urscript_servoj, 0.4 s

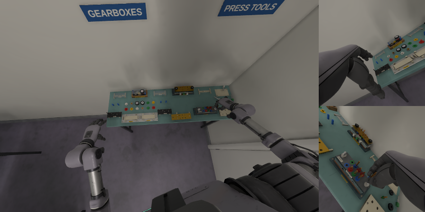R joints -30 54 92 57 -23 -5, 339 -560 119, 3 0 -100, 100 7 3, 3, tips 15 38 124, 21 56 125, 5 55 125, -12 43 56, -28 40 51. L joints -14 14 123 22 -59 -7, 436 276 231, 21 -9 -97, -94 24 -23, 96, tips 15 12 123, 26 -105 124, 5 -106 125, -16 -106 122, -40 -102 103. Torso joints 645. Base. Camera 212 -19 933, 34 -12 -93, -35 -94 0
servoj([-0.5176, 0.9452, 1.5997, 0.9863, -0.3932, -0.0842]) # right
rq_move(247) # right
set_thumb([0.015, 0.038, 0.124]) # right
set_index([0.021, 0.056, 0.125]) # right
set_middle([0.005, 0.055, 0.125]) # right
set_ring([-0.012, 0.043, 0.056]) # right
set_little([-0.028, 0.040, 0.051]) # right
servoj([-0.2462, 0.2480, 2.1497, 0.3830, -1.0218, -0.1164]) # left
rq_move(0) # left
set_thumb([0.015, 0.012, 0.123]) # left
set_index([0.026, -0.105, 0.124]) # left
set_middle([0.005, -0.106, 0.125]) # left
set_ring([-0.016, -0.106, 0.122]) # left
set_little([-0.040, -0.102, 0.103]) # left
set_torso([0.645])
set_base([0.000, 0.000, 0.0000])

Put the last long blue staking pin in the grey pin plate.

servoj([-0.4503, 0.8054, 1.7269, 0.8854, -0.5563, -0.1914]) # right
rq_move(255) # right
set_thumb([0.017, 0.050, 0.120]) # right
set_index([0.021, 0.050, 0.123]) # right
set_middle([0.005, 0.050, 0.123]) # right
set_little([-0.027, 0.040, 0.051]) # right
servoj([-0.2466, 0.2497, 2.1500, 0.3833, -1.0211, -0.1155]) # left
set_base([0.000, 0.000, -0.0001])
